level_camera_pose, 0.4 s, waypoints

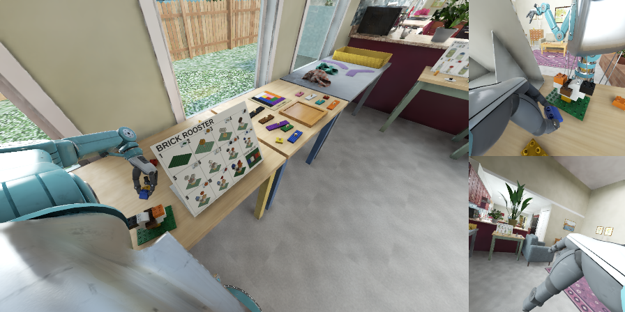R 601 272 77, 41 71 58, 87 -50 1, 72, tips 15 -12 123, 16 105 124, 6 43 75. L -340 524 316, -8 77 -64, -99 0 13, 15, tips 15 -25 124, 15 -66 125, 7 -44 68. Base. Head 36 46. Camera 585, 0 72 69, 100 0 0
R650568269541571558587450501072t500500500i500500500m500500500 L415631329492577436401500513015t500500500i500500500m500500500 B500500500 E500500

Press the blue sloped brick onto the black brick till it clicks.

R650568269540571558586450501073i501500500 L417621327510577437401500485001t501482495i503518494m500500497 B500500499
